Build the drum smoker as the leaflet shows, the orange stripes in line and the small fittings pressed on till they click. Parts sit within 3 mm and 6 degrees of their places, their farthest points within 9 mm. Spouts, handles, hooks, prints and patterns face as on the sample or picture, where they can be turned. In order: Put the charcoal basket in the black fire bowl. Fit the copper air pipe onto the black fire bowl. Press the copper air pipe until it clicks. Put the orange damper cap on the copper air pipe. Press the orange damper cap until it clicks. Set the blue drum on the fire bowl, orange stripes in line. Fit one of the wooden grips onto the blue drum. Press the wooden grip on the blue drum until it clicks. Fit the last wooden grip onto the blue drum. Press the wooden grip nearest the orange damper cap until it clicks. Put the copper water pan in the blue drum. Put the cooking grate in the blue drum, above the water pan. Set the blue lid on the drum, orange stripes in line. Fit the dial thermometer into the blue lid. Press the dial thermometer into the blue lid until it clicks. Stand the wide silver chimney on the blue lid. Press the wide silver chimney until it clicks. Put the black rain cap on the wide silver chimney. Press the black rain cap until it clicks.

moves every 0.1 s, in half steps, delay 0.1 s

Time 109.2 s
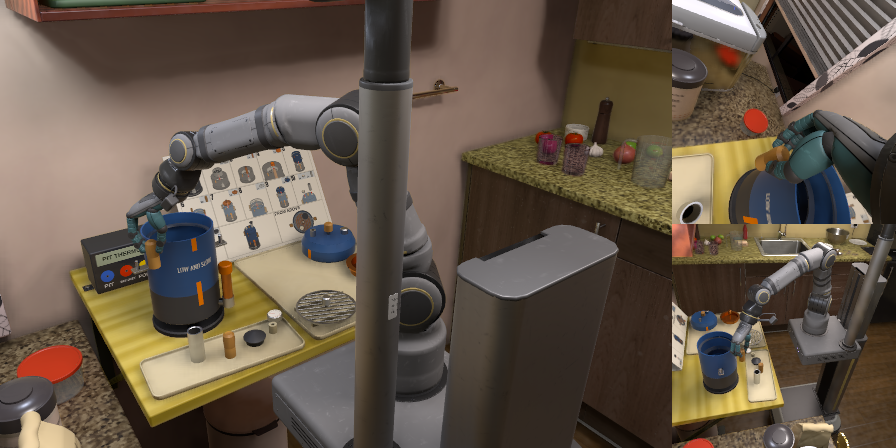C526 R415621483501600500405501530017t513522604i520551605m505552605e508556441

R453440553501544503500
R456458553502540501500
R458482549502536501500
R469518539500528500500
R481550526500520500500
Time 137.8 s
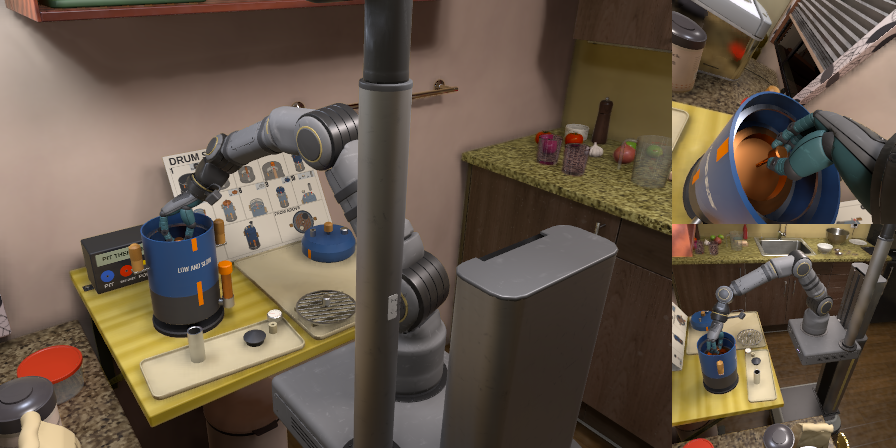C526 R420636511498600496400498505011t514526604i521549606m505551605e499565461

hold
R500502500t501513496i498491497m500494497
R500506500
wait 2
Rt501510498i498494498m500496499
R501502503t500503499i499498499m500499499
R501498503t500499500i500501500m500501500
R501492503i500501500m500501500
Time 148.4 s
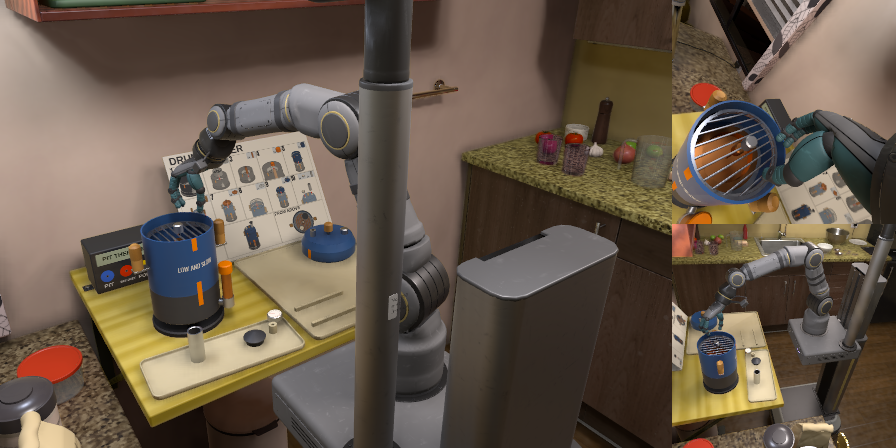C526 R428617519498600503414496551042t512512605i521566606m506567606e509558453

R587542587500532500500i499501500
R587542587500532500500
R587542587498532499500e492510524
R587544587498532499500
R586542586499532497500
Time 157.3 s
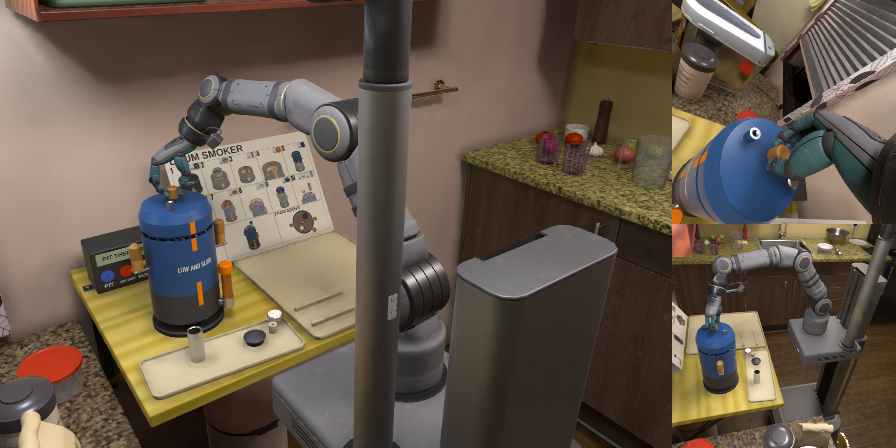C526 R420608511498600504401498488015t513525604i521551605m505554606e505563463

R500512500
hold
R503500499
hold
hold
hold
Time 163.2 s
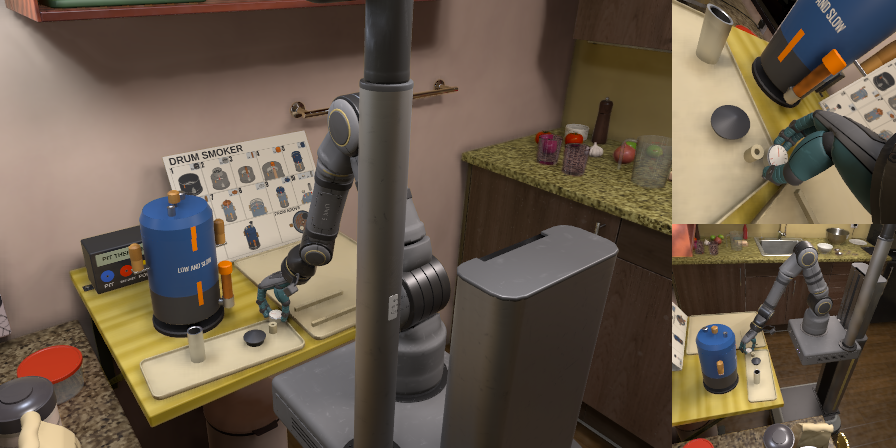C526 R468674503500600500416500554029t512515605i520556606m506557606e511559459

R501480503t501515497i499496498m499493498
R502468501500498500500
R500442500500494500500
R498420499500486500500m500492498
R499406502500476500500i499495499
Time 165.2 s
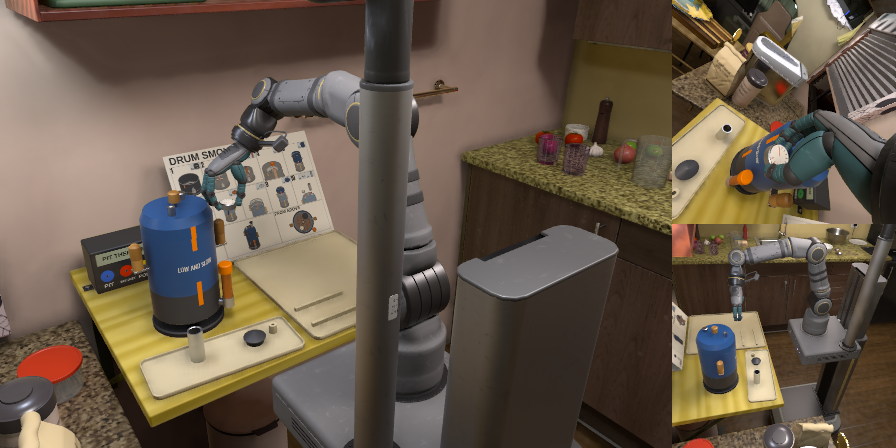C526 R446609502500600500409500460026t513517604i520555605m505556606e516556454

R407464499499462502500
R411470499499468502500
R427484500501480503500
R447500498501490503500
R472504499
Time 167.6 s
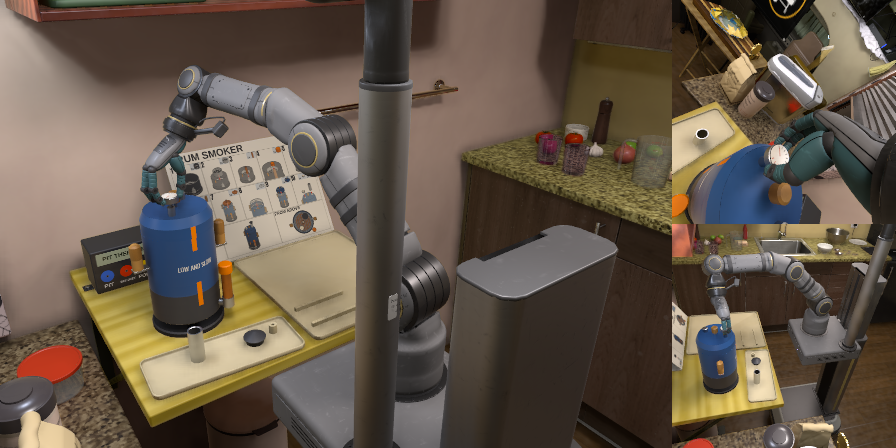C526 R421606500504600505425506434026t512517604i520555605m505556606e496570468

R501502503t501519496i499492498m500489496
R502504501500502500500t502526492i499488496m500485494
R502510501t502527491
R502514501t502528491i498487496m499484494
R501516503i498488496
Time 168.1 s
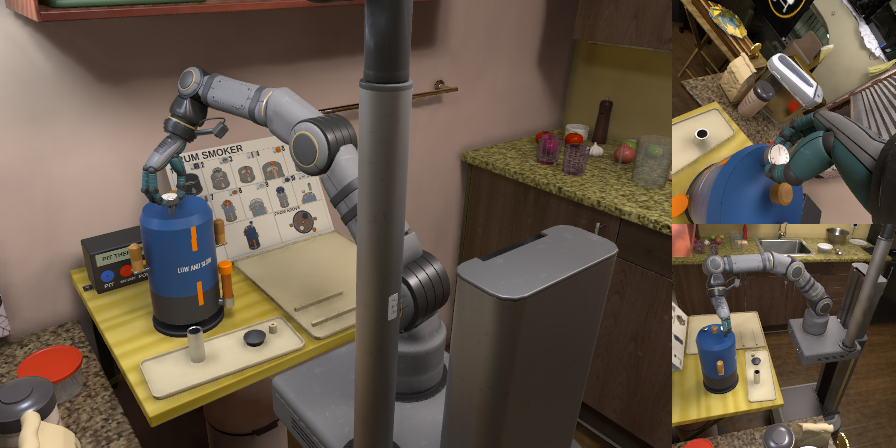C526 R421606500503600505424506435025t512518604i521554605m507556606e496570467

R501518503
R501510503
R501502503
R501500503
hold
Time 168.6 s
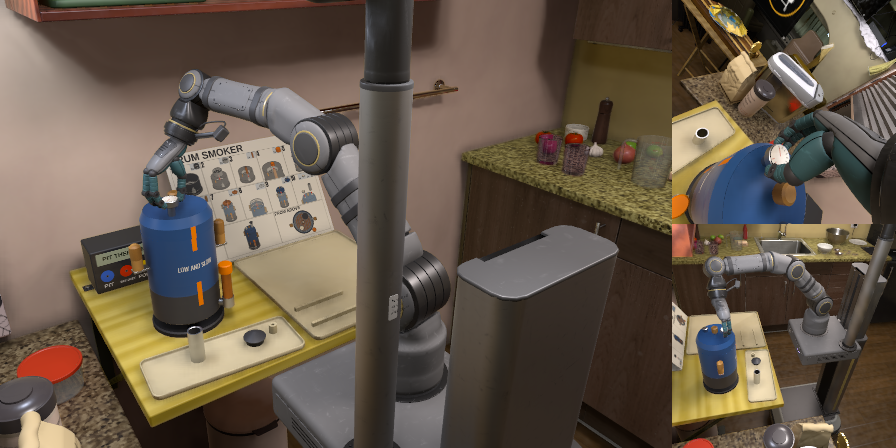C526 R421607500504600505424506435025t512518604i520554605m506556606e496570467

hold
R502502501498508499500t504528491m498484493
R501502503500514500500
R501502503500514500500
hold
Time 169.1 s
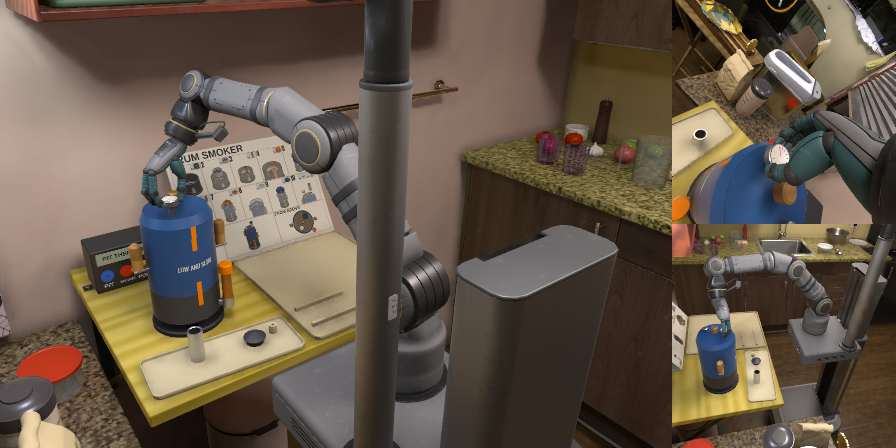C526 R421607500504600505421506439024t512518604i520554605m504556606e497569467

hold
hold
R502502501500492500500
R502502501500486500500
hold
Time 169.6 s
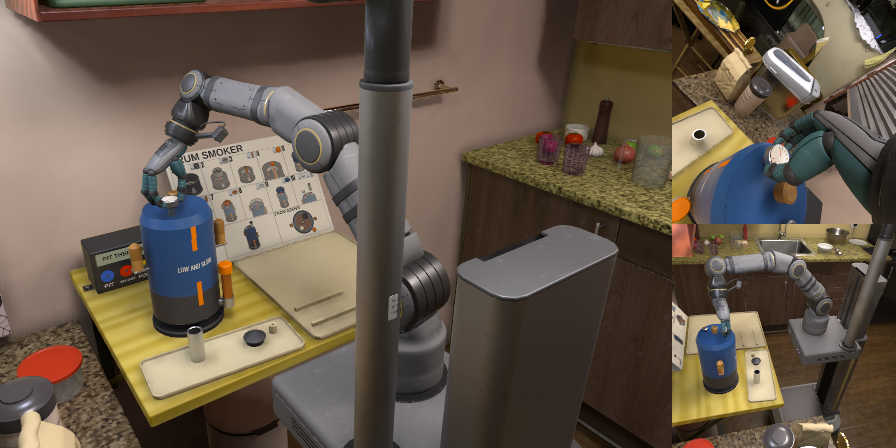C526 R421607500504600505421506439024t513518604i520554605m504556606e498568466

hold
hold
R502500501t501522494i498491497m501489495
Rt500508499i499497499m500496499
R502496501t500499500i500501500m500501500
R501490503497498501500t500499500m499501500
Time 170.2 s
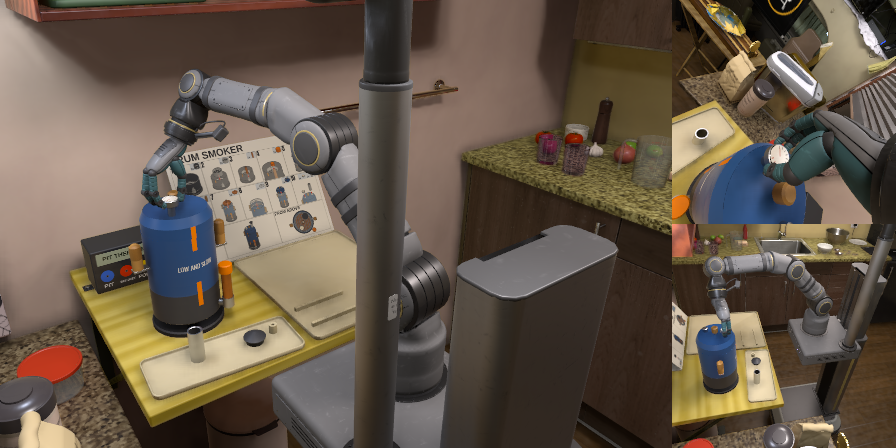C526 R421607500504600505423506436025t513517605i520555605m504556606e497569467

R501480506495498504500t500499500i500502500m500502500
R504474509490500508500t500498500i500502500m500502500
R505478508t500496499i500506500m500507499
R504490505495500504500t500498499i500506500m501506499
hold
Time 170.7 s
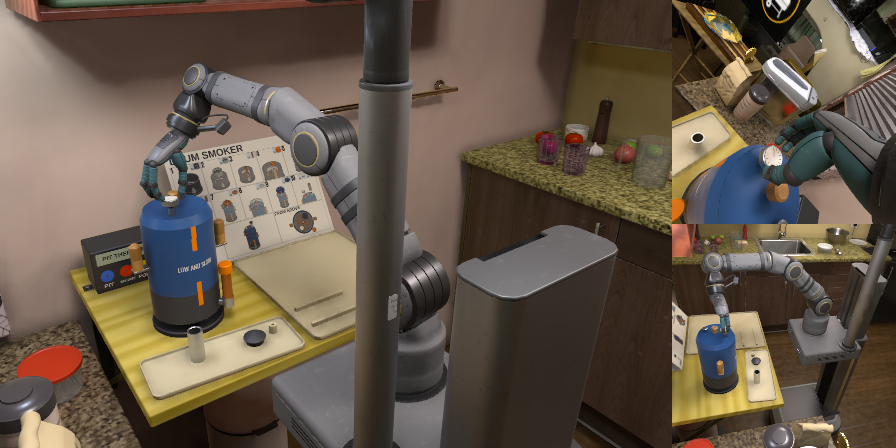C526 R421603501500600500423500436035t513513604i520560605m504561605e497571469

Rt499501500i500503500
hold
Rt499503500i500498500m501498500
Rt500509500i500492500m501492500
Rt500512500i500489500m500488500
Rt500508500i500493500m500492500
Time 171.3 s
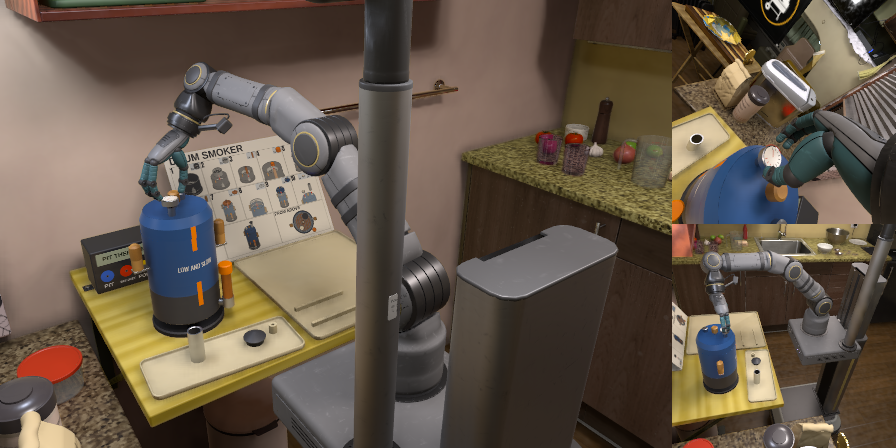C526 R421603501500600500424500435032t512516604i520561605m505562605e497571469

Rt501506499i499498499m500498499
Rt500499500i500499500m500498500
Rt500502500i500498500
Rt500501501
Rt500500501i500501500
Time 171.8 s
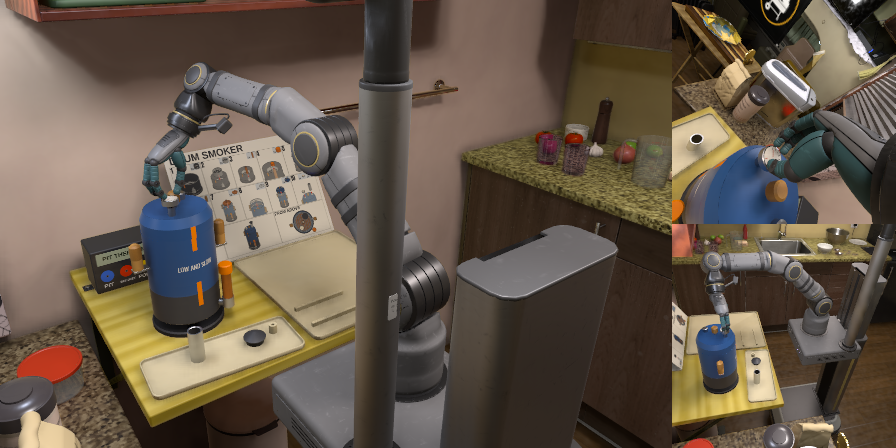C526 R421603501500600500424500435016t513525604i520553605m505553605e497571469

Rt501510497i499495499m500494498
Rt500502500i500499500m500499500
Rt500508498i500497500m500497499
Rt499497501i501501501m500502501
R502504501m500502501
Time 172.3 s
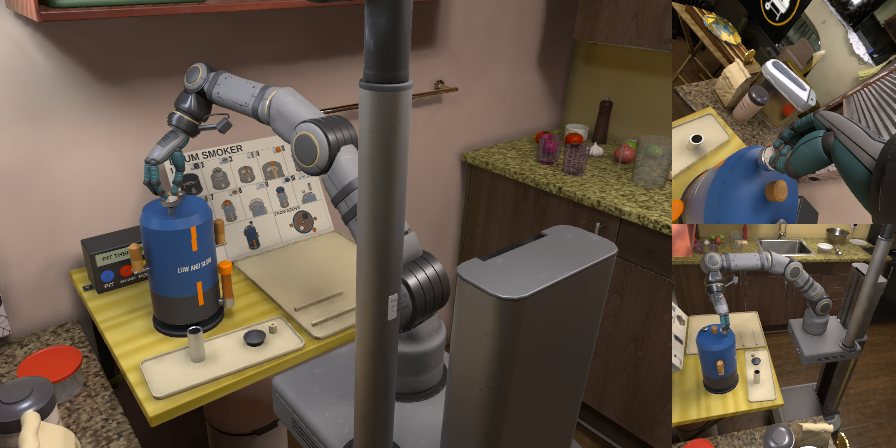C526 R421603501500600500424500435006t513531603i520550605m505550604e497571469

R502510501
R502514501
R502516501
R501520503t500499501i499501500
R501526503t500499501
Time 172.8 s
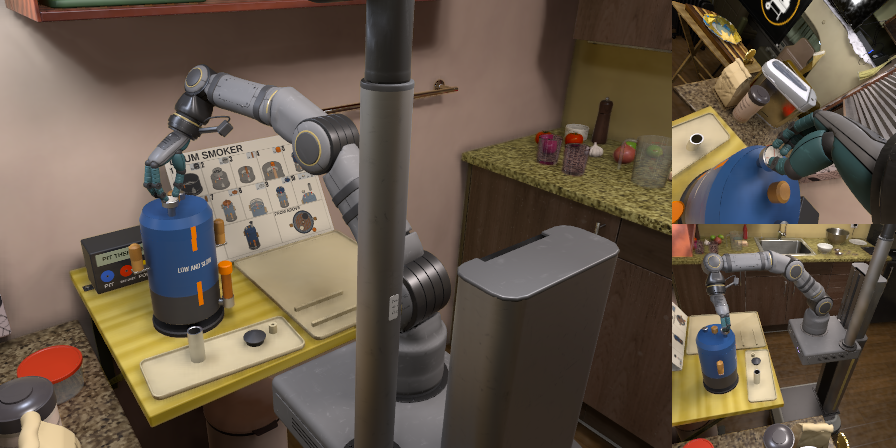C526 R422605500499600500424499435011t513527604i520551605m505551605e497570469

R500528504t500499501
R498532503m500502501
R497528505m500503501
hold
Rt500498500i501502501m501503502
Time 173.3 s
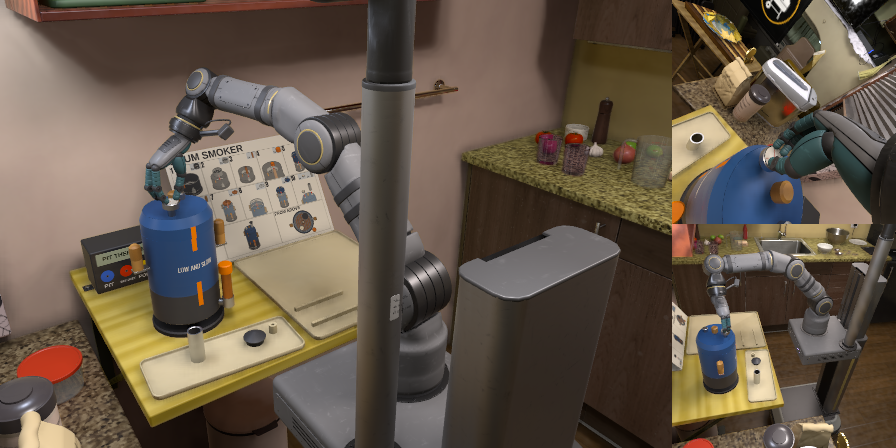C526 R422606500499600500424500435010t513527605i519551605m505551604e498570469

Rm501503502
Rm501504502
Ri501503501
R500516504t500496501i501506501m500507502
R500500504t500495501m500508502
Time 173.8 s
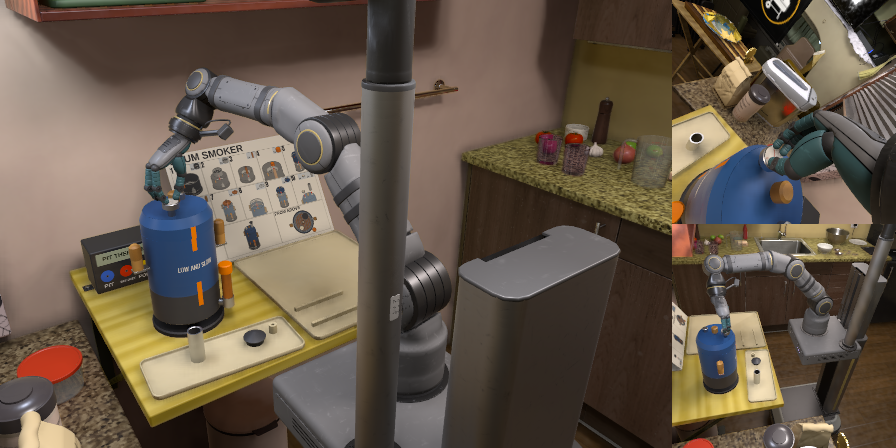C526 R422606500499600500424499436011t513527604i520551605m506551605e498570469

R500482500i501506501
R503468492t500494501i501506501m500506502
R512468477500506500500t500499500i500500499m500501500
R521490454500514500500t500501500i499498500m500497499
R531518435500522500500t500502500i499497500m500496499
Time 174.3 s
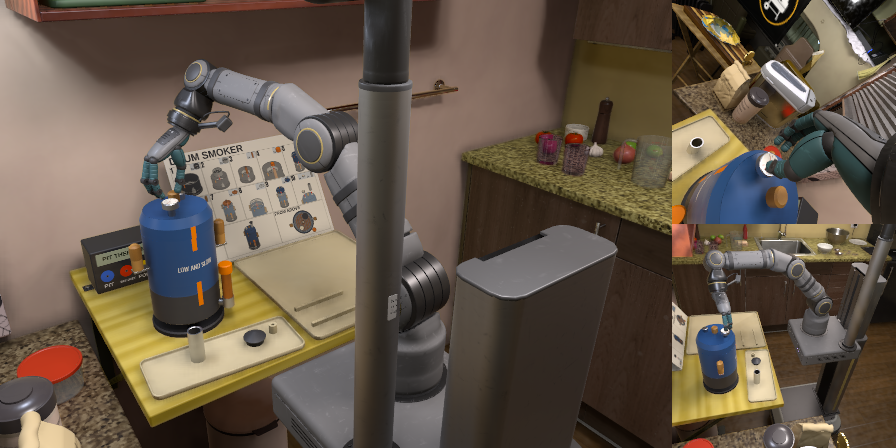C526 R423602497500600500421500438021t513523605i520556605m506557606e501566465

R537544417500530500500
R540566412500534500500
R541584415500538500500
R537600429500538500500
R526614450498540499500
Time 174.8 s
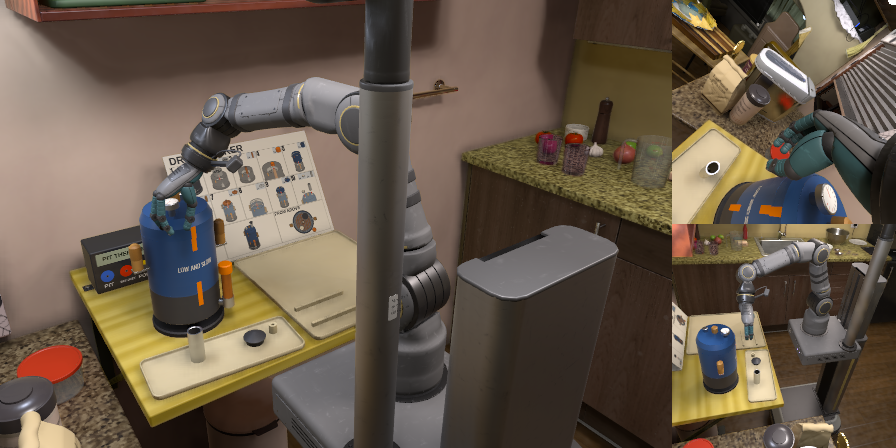C526 R431615479499600501409500459017t513524605i520554606m506554606e515555449

R515624472498538499500
R507628488498538499500
R502626497500534500500
R502620501501524498500
R502606504501512498500
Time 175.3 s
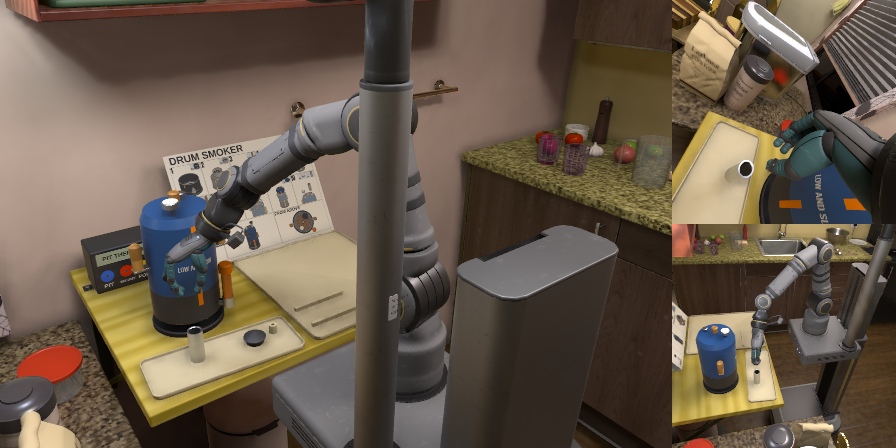C526 R433643473500600500401500488017t513524605i520554606m506554606e517554446

R503584502
R502556501
R502528501
hold
hold
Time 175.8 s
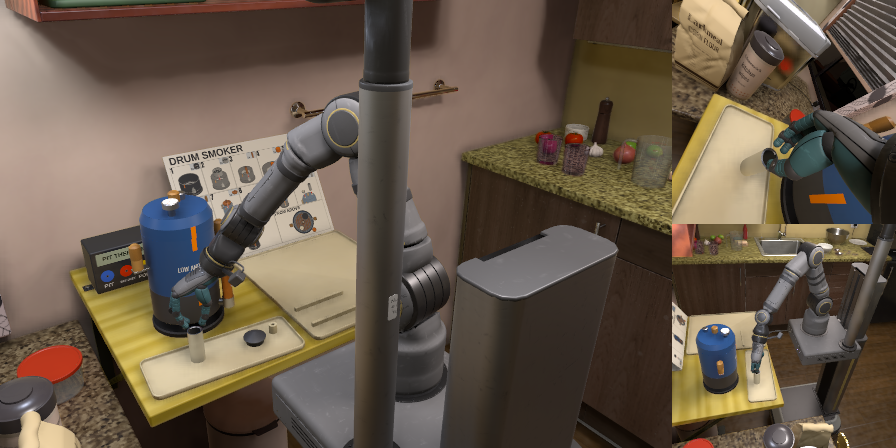C526 R433659474500600500400500491017t513524605i520554606m506554606e509557453

hold
hold
hold
R497498501
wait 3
Rt500499500i500501500m500501500
Rt500493500i500507500m500507500
Rt500489500i500511500m500511500
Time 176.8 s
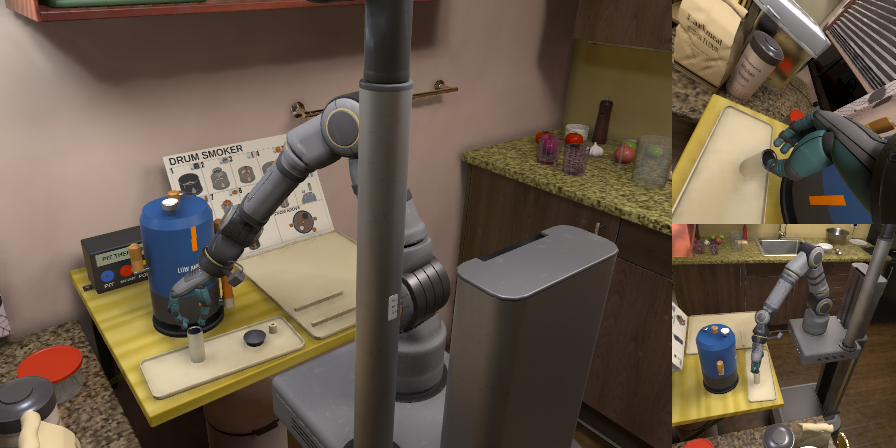C526 R433658474500600500400500491020t513523605i520556606m506556606e509558453

hold
hold
hold
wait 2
R501502503
R501514503499502502500
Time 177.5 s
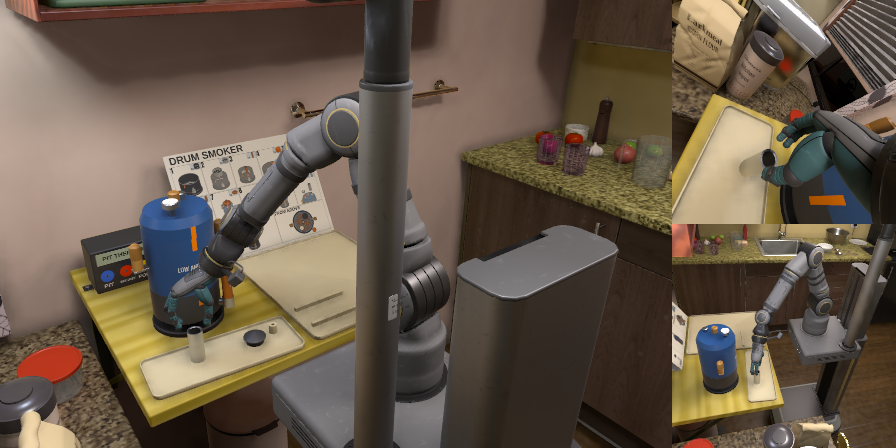C526 R433658474500600500400500491039t513513605i520565606m506565606e509558453

R501528503
R500536500
R499536502e481512519
R502524501e485508512
hold
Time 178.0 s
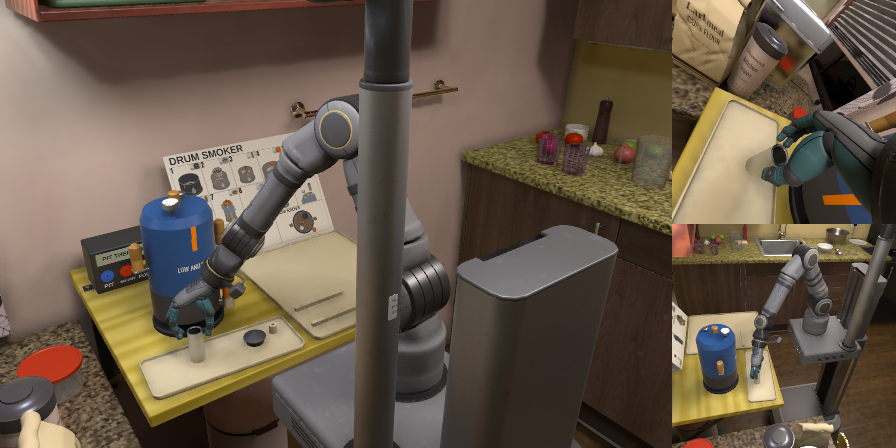C526 R433666474500600499400500492039t513513605i520565606m506565606e506560458

R502502501
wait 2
Rt500505500i500497500m500497500
Rt500508500i500494500m500494500
Ri500494500
Rt500506500i500493500m500494500
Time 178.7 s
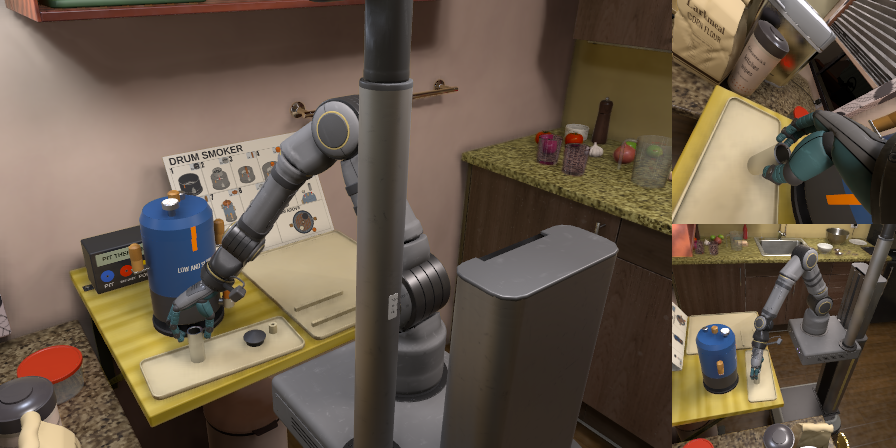C526 R433666474500600500400500492030t513518605i520561606m506562606e506560458

Rt500506500i500493500m500494500
Rt500501500i500493500m500497500
Rt500502499i500498499m500498499
Rt500508498i500497499m500497499
Rt501513496i499496498m500495498
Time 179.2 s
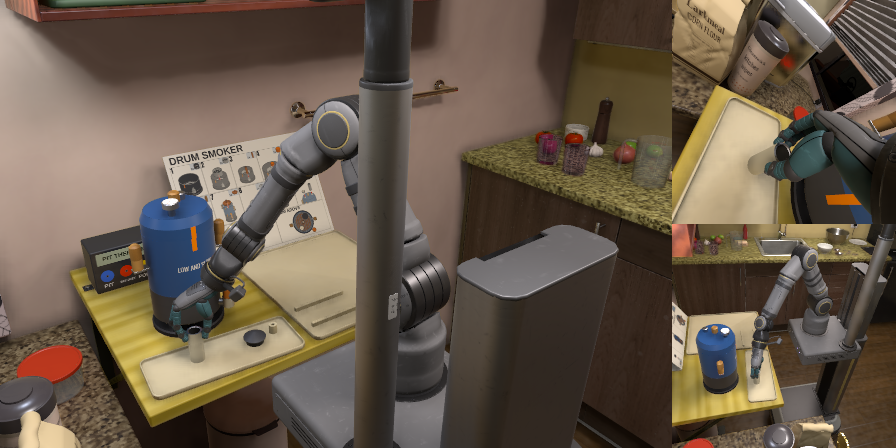C526 R433666474500600500400500492024t513520605i520555606m506558606e506560458

Rt501515496i499494498m500494498
hold
R502496501t501513497m499493498
R501492503
R501480503
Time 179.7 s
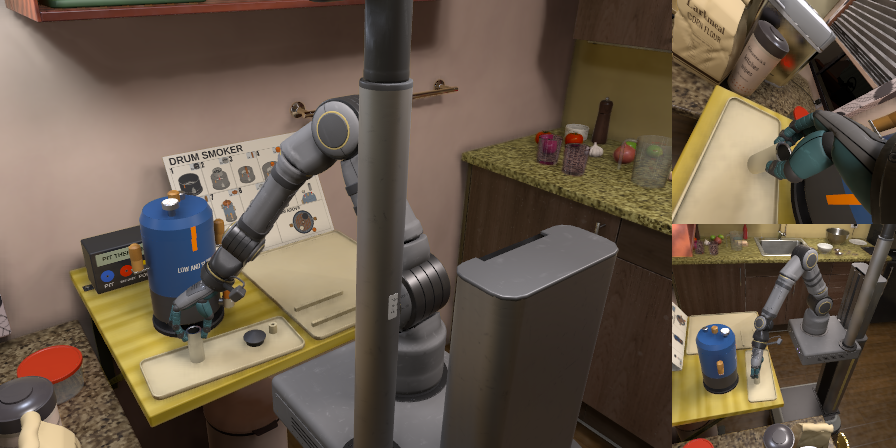C526 R433666474500600500400500492022t513522604i520556605m506558606e506560458

R499468502
R500442500
R500418500500502500500
R502394501500506500500
R503380502500508500500
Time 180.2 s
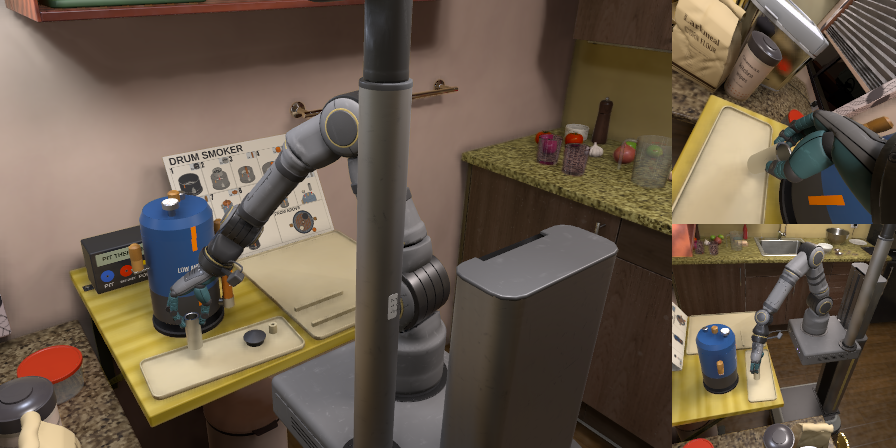C526 R433653474499600500400499493022t513522605i520555605m505557606e512555449

R503372502500510500500
R501370503500510500500
R501370503501510498500
R501370503498510499500
R501370503498510499500
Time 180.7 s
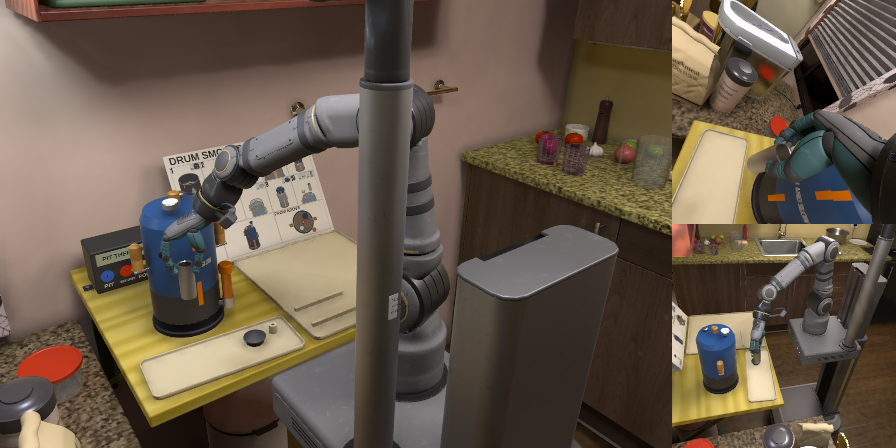C526 R433624474499600501400499500022t513522605i520555605m505557606e524552439

R500372507498510499500
R494380525500508500500
R488392546500508500500
R479414576500510500500
R474438599500510500500
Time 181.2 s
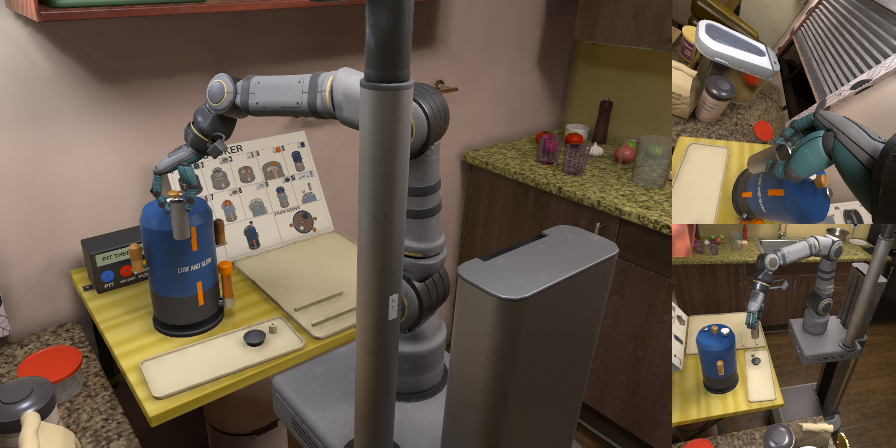C526 R431595479500600500400500507022t513522605i520555605m505557606e523552440

R470460618500510500500
R467474625500508500500
R466484627500510500500
R468492624501510503500
R472504610501508503500
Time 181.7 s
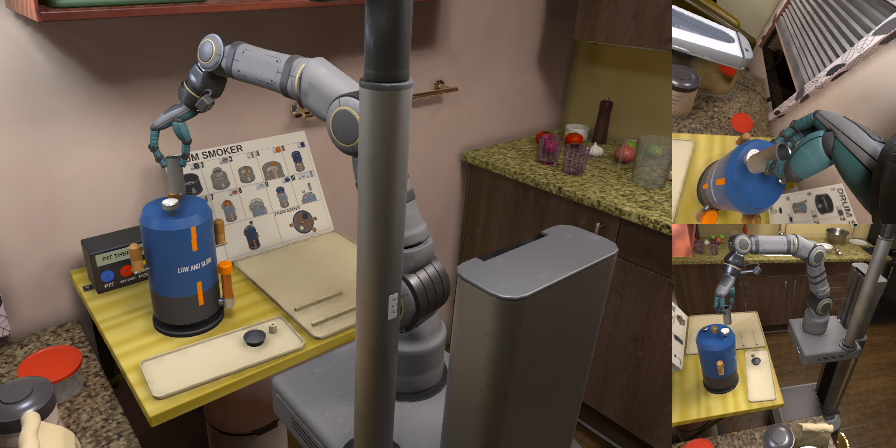C526 R424588506501600499401501515022t513522605i520555605m505557606e506560458

R476516591
R485532559502502501500
R493542531
R499532509
hold
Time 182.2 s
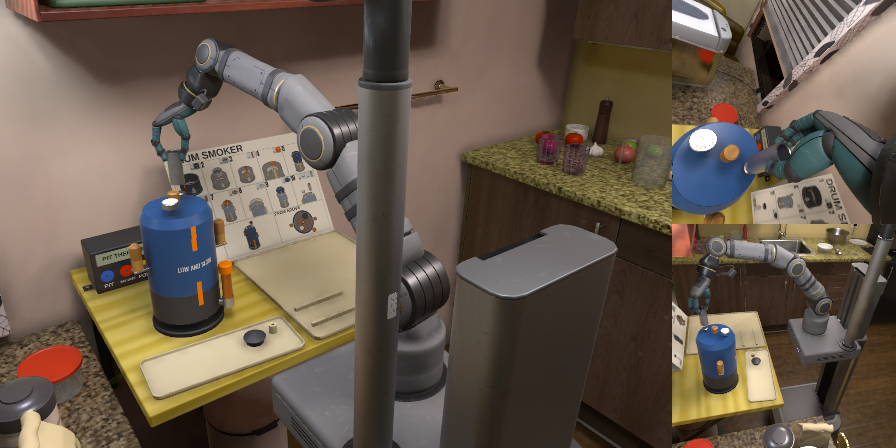C526 R420593522500600500402500518022t513522605i520555605m505557606e500567467

hold
hold
R503502499504500500500
R504504498508500503500
R504508498
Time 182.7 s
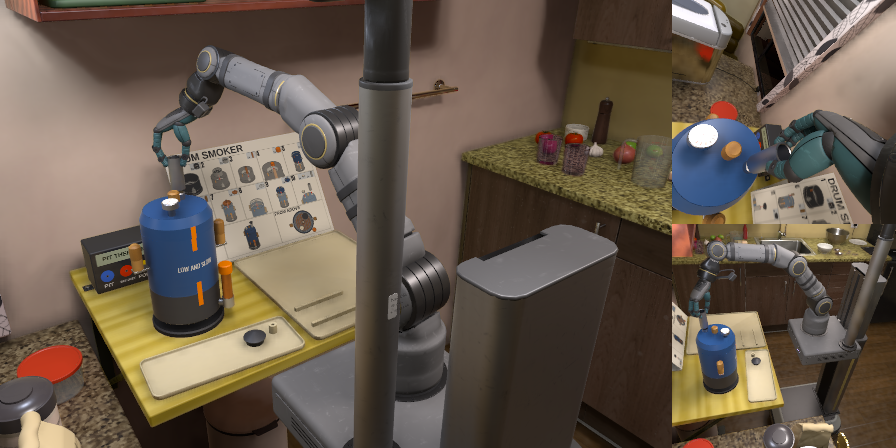C526 R420595522500600502402499518022t513522605i520555605m505557606e500566466

R503514499
R502520501
R502522501
R502520501
R502516501
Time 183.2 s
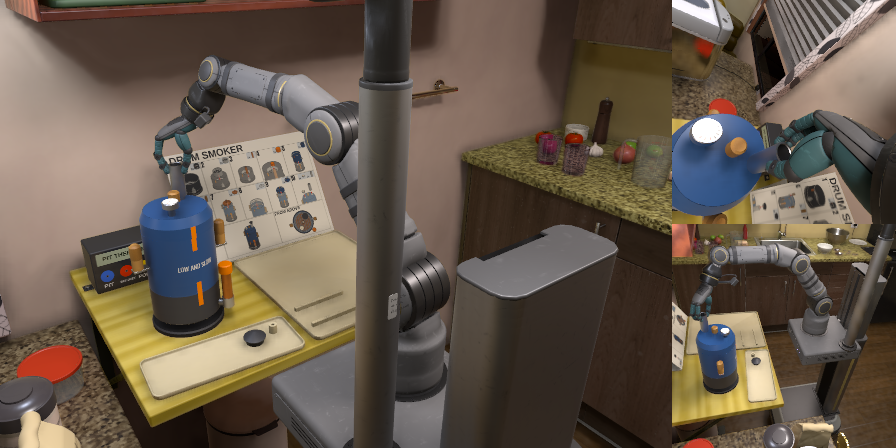C526 R420600521499600503402498518022t513522605i520555605m505557606e503564464

hold
R502504501
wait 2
R502500501t500509498i499495499m500495498
R501496503t500503500i500498500m500498500
R501488503t500499500i500501500m500501500
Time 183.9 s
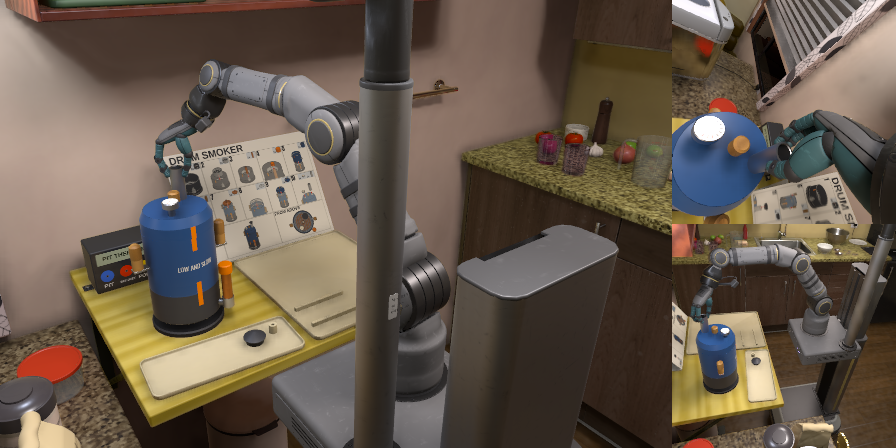C526 R420601521499600504402498518022t513522605i520555605m505557606e503564464

R502478501498500499500t500499500i500501500
R503470502496500500500t500499500i500502500m500502500
R503470502494500499500t500498500i500503500m500503500
R502480504t500496500i500505500m500505500
Rm500503500
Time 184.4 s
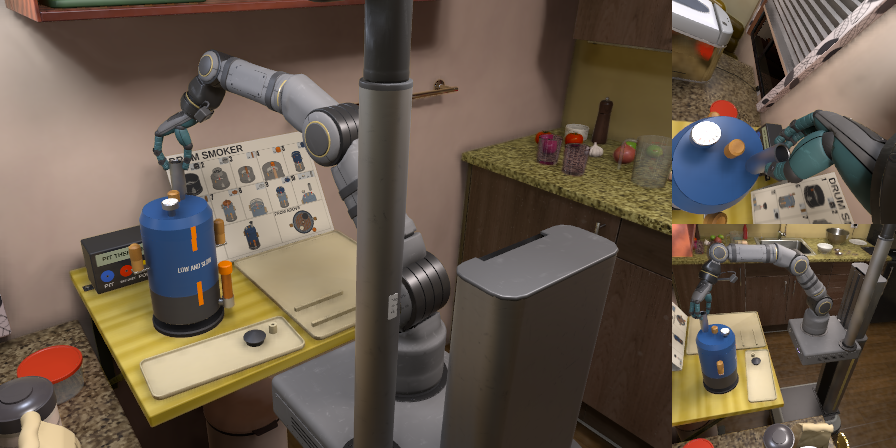C526 R420596521499600501402499518027t512519605i520558606m505560606e501565465

hold
hold
hold
hold
hold
